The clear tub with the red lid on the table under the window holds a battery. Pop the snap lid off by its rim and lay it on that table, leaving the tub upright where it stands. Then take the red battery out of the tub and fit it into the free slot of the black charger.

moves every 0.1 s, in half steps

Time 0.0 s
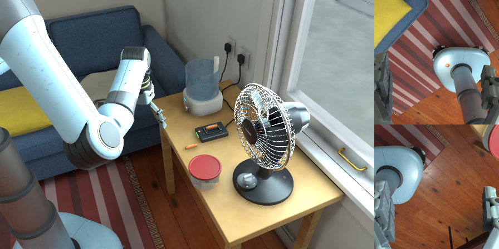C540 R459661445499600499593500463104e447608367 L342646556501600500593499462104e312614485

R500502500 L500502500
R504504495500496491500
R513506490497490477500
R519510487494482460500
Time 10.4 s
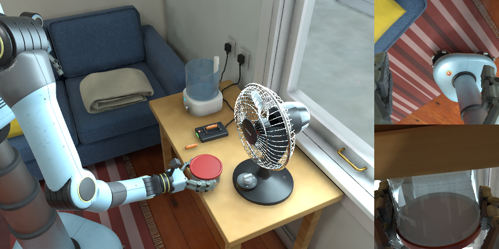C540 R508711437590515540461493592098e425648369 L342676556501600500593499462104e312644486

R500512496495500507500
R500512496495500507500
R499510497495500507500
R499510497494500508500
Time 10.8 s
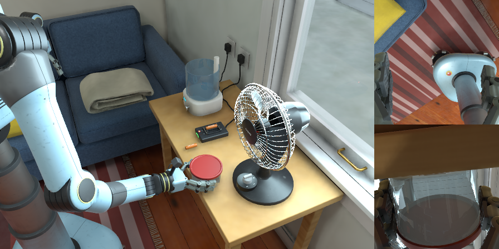C540 R508712437590519540461494592098e425647367 L342676556501600500593499462104e312644486

R497512497494500508500
R498512495492500508500
R500512496493500506500
R498512495491498505500
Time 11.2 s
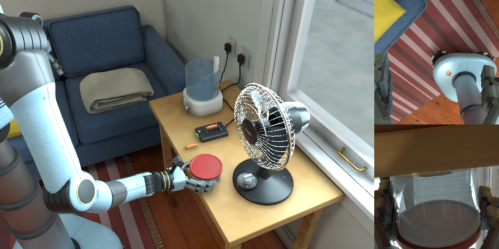C540 R508712436589524539461494592097e426646365 L342676556501600500593499462104e312644486

R498514495491498505500
hold
R500512496495500502500
hold
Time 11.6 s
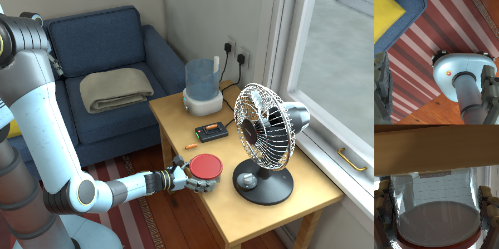C540 R508712436588527539461494592097e426645364 L342676556501600500593499462104e312644486

hold
R500504500500500500500
hold
hold
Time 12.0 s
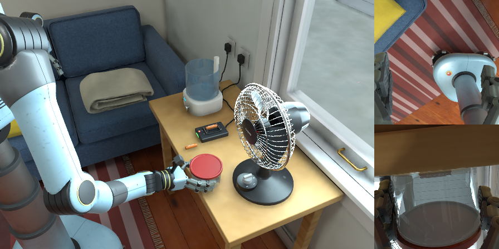C540 R508712436588527539461494592097e426645364 L342676556501600500593499462104e312644486

hold
R501504498500500500510
hold
hold
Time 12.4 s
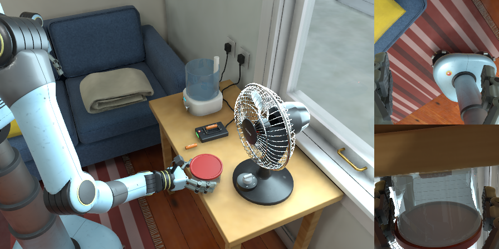C540 R508712436588527539461494592104e426645364 L342676556501600500593499462104e312644486

hold
R498502499
R485502494496500498500
R466504487495500496500
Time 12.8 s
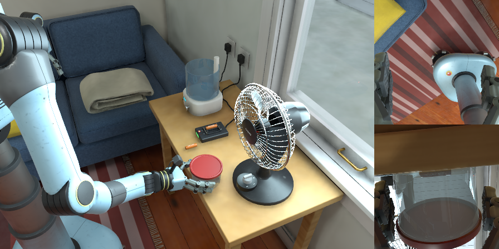C540 R506712435588527539461496592104e426645364 L342676556501600500593499462104e312644486

R443498475504502495500
R429490468517506497500
R431480469538512508500
R442472477565516522500
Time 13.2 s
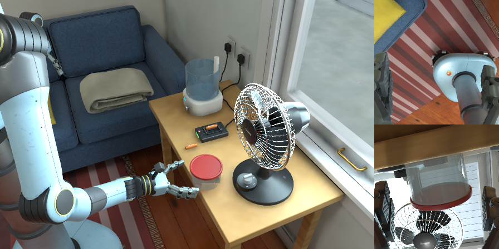C540 R494710430590523538465484592104e416644358 L342676556501600500593499462104e312644486

R465476485580518531500
R484484491583520535460
R496490498581520534460
R502492501582520532460
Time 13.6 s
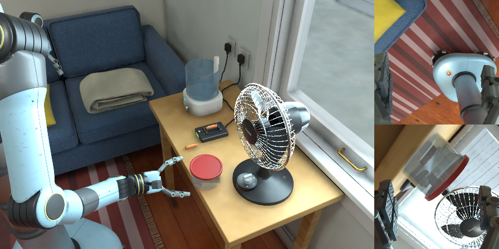C540 R489706428590522538488430570097e413641353 L342676556501600500593499462104e312644486

R504494502582520532460
R504496502580518531460
R504498502568516528460
R503498499552512521470
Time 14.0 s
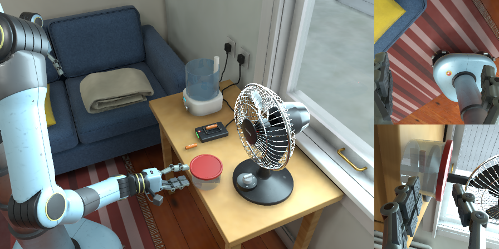C540 R490704429590521538513403522043e413641353 L342676556501600500593499462104e312644486

R503500499529506513500
R500502500511502505500
hold
hold
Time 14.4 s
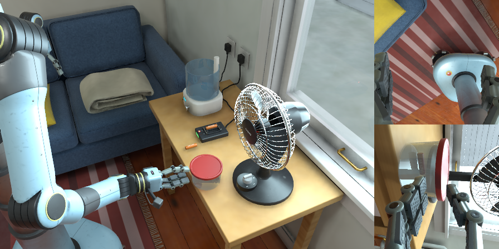C540 R490704429590521539519402508027e413641353 L342676556501600500593499462104e312644486

R507504503
R515504506
R518504508500502500500
R516504507
